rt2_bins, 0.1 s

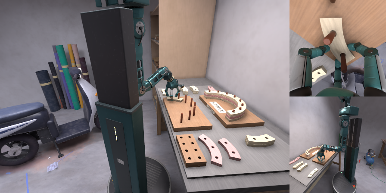R 388 -133 60, 3 -3 -100, -70 71 -5, 50, tips 0 -31 151, 33 19 152, -26 15 151. Base. Camera -622 -445 573, 79 44 -43, 47 -88 -5

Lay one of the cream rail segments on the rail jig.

0 128 128 128 128 128 128 194 128 128 128 131 130 130 126 126 129 128 128 128
